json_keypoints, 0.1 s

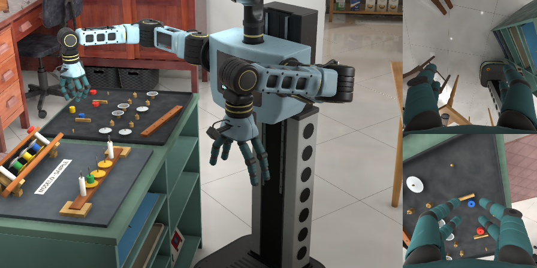R 344 -623 109, 0 1 -100, 29 -96 -1, 32, tips 19 -24 131, 19 24 131, -19 24 131, -19 -24 131. L 518 402 277, 0 0 -100, 0 -100 0, 112, tips 19 66 131, 19 -66 131, -19 -66 131, -19 66 131. Base. Camera 1387 1266 947, -59 -68 -43, -74 67 -2
{"right": {"points": [343.5, -624.2, 228.7, 335.9, -597.7, 109.0, 351.2, -647.3, 108.3], "thumb": [18.6, -24.1, 131.5], "index": [18.6, 24.0, 131.4], "middle": [-18.6, 24.3, 130.8], "ring": [-18.6, -23.5, 130.9]}, "left": {"points": [518.5, 401.7, 396.6, 518.3, 335.9, 276.6, 518.2, 467.6, 276.6], "thumb": [18.6, 66.1, 131.0], "index": [18.6, -66.1, 131.0], "middle": [-18.6, -66.1, 131.0], "ring": [-18.6, 66.1, 131.0]}, "base": [0.0, 0.0, 0.000]}

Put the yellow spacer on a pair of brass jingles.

{"right": {"points": [310.0, -688.0, 201.2, 303.5, -662.7, 81.3, 316.1, -713.0, 81.2], "thumb": [18.6, -24.8, 131.4], "index": [18.6, 24.3, 131.3], "middle": [-18.6, 23.8, 130.8], "ring": [-18.6, -23.9, 131.0]}, "left": {"points": [519.0, 401.9, 396.4, 518.6, 336.1, 276.4, 518.5, 467.8, 276.4]}}
